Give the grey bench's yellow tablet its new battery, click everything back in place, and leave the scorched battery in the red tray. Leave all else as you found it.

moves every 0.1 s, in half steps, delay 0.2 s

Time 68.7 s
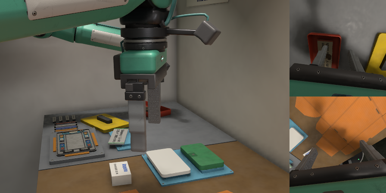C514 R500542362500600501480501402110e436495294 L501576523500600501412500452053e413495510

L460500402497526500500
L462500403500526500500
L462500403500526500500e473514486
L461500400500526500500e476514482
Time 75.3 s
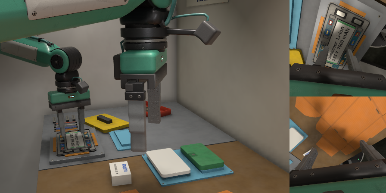C514 R500542362500600501480501402110e436495294 L443579465500600500414500450045e360498494

L480500545500464500496
L478498544501464498500
L480498542501464498497
L480498542500464500500
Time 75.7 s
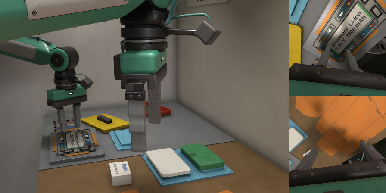C514 R500542362500600501480501402110e436495294 L440579475500600499430500428038e353496491

L480498545502464501496
L480498545502464501500
L480500542500464500497e483504473
L478500544500464500500
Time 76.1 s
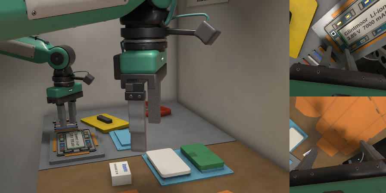C514 R500542362500600501480501402110e436495294 L435579484500600500452500412031e348494487

L478498544500462500496
L480498545500462500500
L480498545500464500497
L480498545501466498500
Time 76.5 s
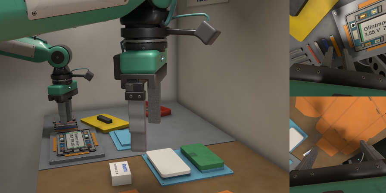C514 R500542362500600501480501402110e436495294 L431579494500600499478499402024e345495482

L478500544500464500496
L480498542500464500500
L481498543502464501497
L482504539502466501500
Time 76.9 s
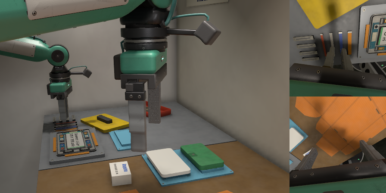C514 R500542362500600501480501402110e436495294 L427580504500600499504499400017e343495479

L484512533500472500500
L489520519501484498500
L495522506
L498514499
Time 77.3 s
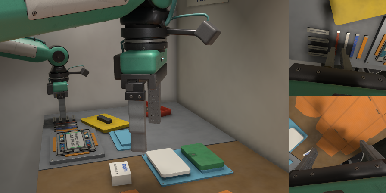C514 R500542362500600501480501402110e436495294 L424581512500600499527499404014e344497476

hold
L498498499500500500500
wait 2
L500504500
L500510500
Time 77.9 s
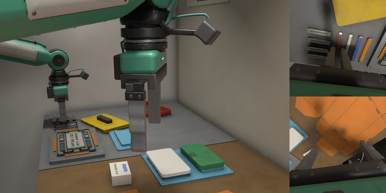C514 R500542362500600501480501402110e436495294 L424584512500600500528500404014e344498475

L500512500
L498512499
hold
hold
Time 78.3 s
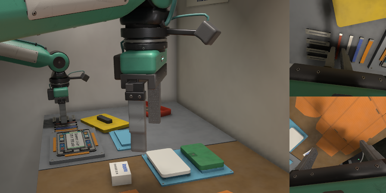C514 R500542362500600501480501402110e436495294 L424586512500600500528500404014e345499475

hold
L498498499500500500486
hold
hold
hold
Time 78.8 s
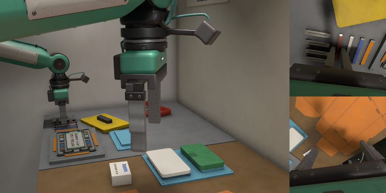C514 R500542362500600501480501402110e436495294 L424587512500600500528500404014e346499475

L498492499
L498482499
L500466493
L505450479
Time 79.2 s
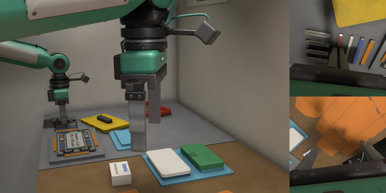C514 R500542362500600501480501402110e436495294 L424587512500600500528500404004e345499475

L514454456e494502481
L524474429
L533492410
L535498404
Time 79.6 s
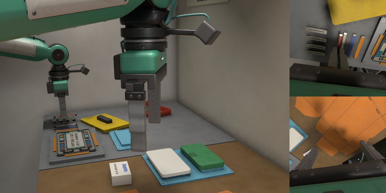C514 R500542362500600501480501402110e436495294 L426578507500600500528500404004e343498474

L536498405
L535500404
L534498406
L535498404
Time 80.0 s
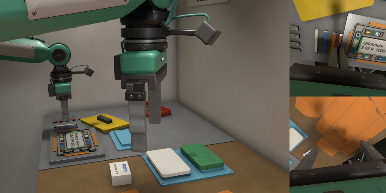C514 R500542362500600501480501402110e436495294 L433578488500600500528500404004e346502464

L534498406
L534500406
L533500410
L530502418
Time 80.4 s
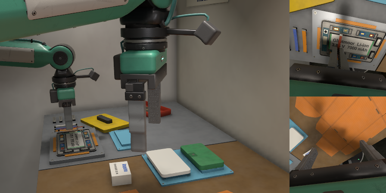C514 R500542362500600501480501402110e436495294 L441578467500600500528500404004e350507454

L519510442
L510518473
L502518494
hold
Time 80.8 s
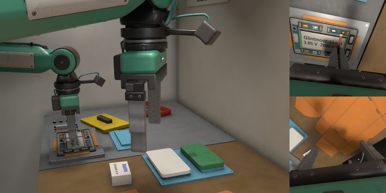C514 R500542362500600501480501402110e436495294 L447579451500600500528500404004e355510446

hold
hold
hold
L497504500
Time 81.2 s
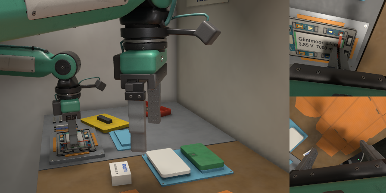C514 R500542362500600501480501402110e436495294 L447581450500600500528500404004e356511445

L497510500
L497512500
L500510500500498500510
hold
hold
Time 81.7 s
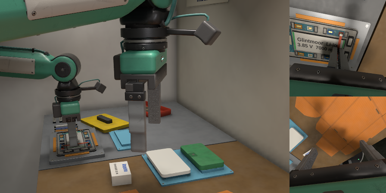C514 R500542362500600501480501402110e436495294 L447583450500600500528500404004e356511445

L497502500
hold
L498494503
L497488508
L497494515
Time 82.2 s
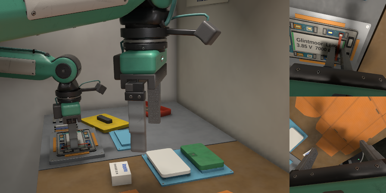C514 R500542362500600501480501402110e436495294 L447583450500600500528500404014e356511445

L496504519
L498512513
L498514506
L498516506
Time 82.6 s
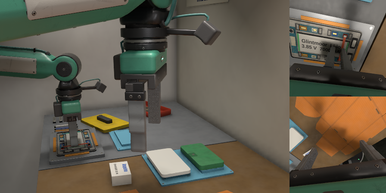C514 R500542362500600501480501402110e436495294 L447583453500600500528500404015e356511446

hold
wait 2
L498518506
L498520506
L498522506
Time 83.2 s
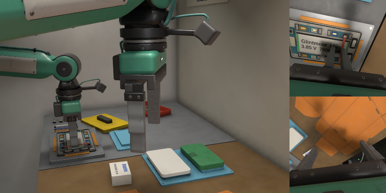C514 R500542362500600501480501402110e436495294 L447583453500600499528499404015e356511447

hold
hold
L498510506
L497498510
L490484527503500500500
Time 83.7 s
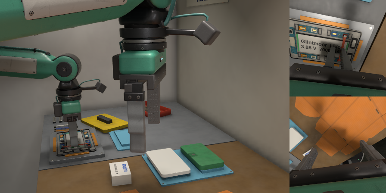C514 R500542362500600501480501402110e436495294 L447583453500600499528499404015e356511447

L480472548
L469476567
L462490583e475482538
L460498590e475482541
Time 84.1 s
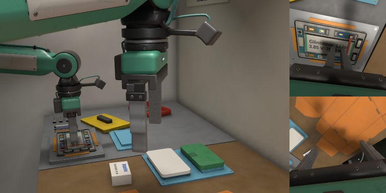C514 R500542362500600501480501402110e436495294 L445580458500600499528499404014e354510450

L462500591e477480545
L460500592e478478548
L460500592500502500500e480476548
L457500590
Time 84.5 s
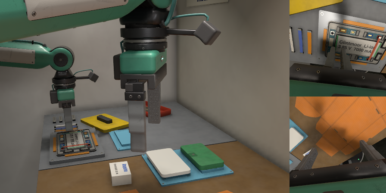C514 R500542362500600501480501402110e436495294 L437579477500600500528500404014e348506459

L461500588
L465506579
L473512562
L483518534
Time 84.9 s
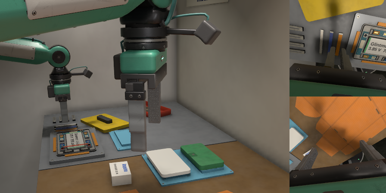C514 R500542362500600501480501402110e436495294 L429580497500600499527499404014e344500469

L492520511
L498514499
L500504497
hold
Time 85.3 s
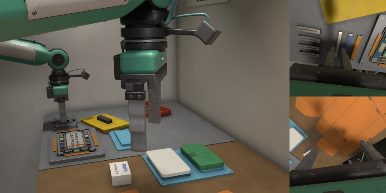C514 R500542362500600501480501402110e436495294 L426583505500600499527499404014e344499473

hold
L498504499
L499510502
L500514500
L498512499
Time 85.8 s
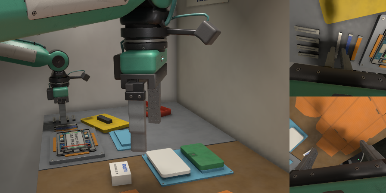C514 R500542362500600501480501402110e436495294 L426585505500600499527499404014e345499473

hold
hold
L498498499503498500492
hold
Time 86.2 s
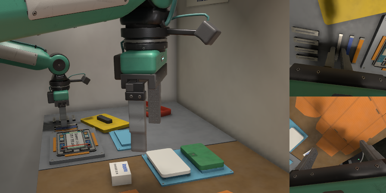C514 R500542362500600501480501402110e436495294 L426587506500600499527499404014e345500473

L498500499500500500500
L498500499
L498498499
L498490499
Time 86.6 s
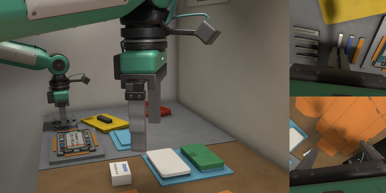C514 R500542362500600501480501402110e436495294 L426587506500600500528500404006e345500472

L500476497
L503458490
L508446476
L520460448
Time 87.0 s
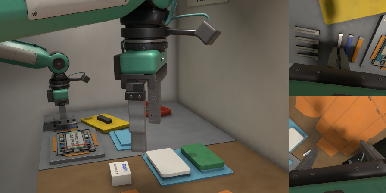C514 R500542362500600501480501402110e436495294 L426585505500600500528500404006e345499472

L531484423
L538496409
L538498409e524528453
L538498409
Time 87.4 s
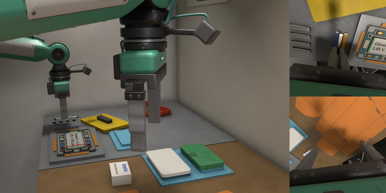C514 R500542362500600501480501402110e436495294 L430578495500600500528500404006e344500469

L536500413
L533502420
L527508436
L514514463
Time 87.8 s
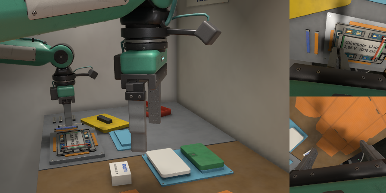C514 R500542362500600501480501402110e436495294 L439578476500600500528500404006e349506459

L503518485
L498512499
L499504502
hold
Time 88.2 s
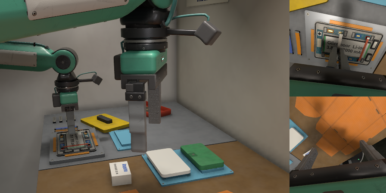C514 R500542362500600501480501402110e436495294 L442581467500600500528500404006e352508455

hold
L497504500
L497508500
L497510500
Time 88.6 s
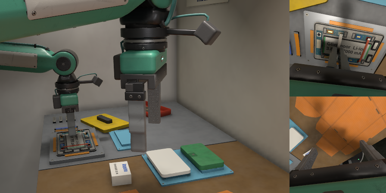C514 R500542362500600501480501402110e436495294 L442581467500600500528500404006e352508455

L498510499500500500510
L498506499
hold
hold
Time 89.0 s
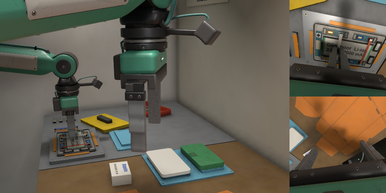C514 R500542362500600501480501402110e436495294 L442583467500600500528500404014e353508455

hold
L498494503
L498490506
L497494515
L498504520
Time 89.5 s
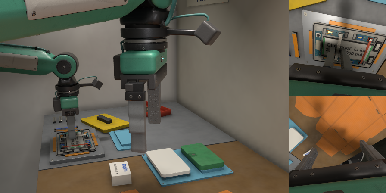C514 R500542362500600501480501402110e436495294 L442583468499600500528500404016e353508455

L497512515
L498516506
hold
L498516506
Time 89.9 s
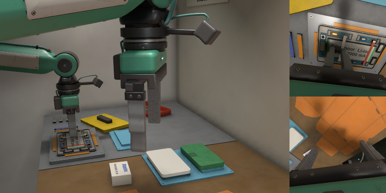C514 R500542362500600501480501402110e436495294 L442583470500600499528499404017e353508457

hold
hold
L498518506503500500500
L498522506
hold
